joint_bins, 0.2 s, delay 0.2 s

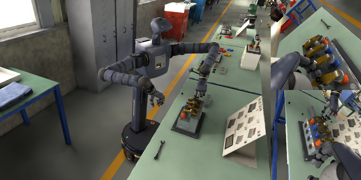R joints 96 81 -87 99 124 -79 -58, 450 -364 1088, 0 0 -100, 24 97 0, 24, tips 15 27 124, 23 66 126, 7 66 126, -10 40 66, -21 39 59. L joints 104 32 -109 105 91 -40 12, 510 11 1027, 0 0 -100, -47 88 0, 20, tips 15 -29 125, 23 -64 126, 6 -64 126, -10 -40 66, -22 -40 59. Torso joints 728. Base. Camera 1140 -1125 1823, -65 55 -53, 63 77 3

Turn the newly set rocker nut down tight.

128 129 128 128 128 128 128 62 128 128 128 128 128 128 128 128 128 128 128 128 128 128 128 119 127 140 135 103 104 168 53 128 128 128 128 128 128 128 128 128 128 128 128 128 128 128 128 128 128 128
